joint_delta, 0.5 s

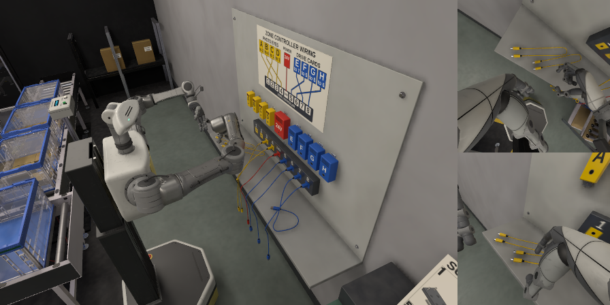R joints 86 3 -68 64 -118 56 -117, 568 331 885, -18 30 -94, 90 42 -4, 32, tips 14 18 123, 16 84 125, 7 47 80, -11 43 71. L joints 10 86 -5 92 -61 89 -109, 463 408 990, -23 -89 -38, -37 -28 89, 104, tips 9 10 133, 25 -112 135, 6 -113 135, -11 -113 131. Torso joints 633. Base. Camera 160 -1030 1856, 24 76 -60, 93 -37 -10

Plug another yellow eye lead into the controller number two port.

R405450536340611325300499t500500500i500500500m500500500r500500500 L499500501500500500500500i500500500m500500500 B500500500
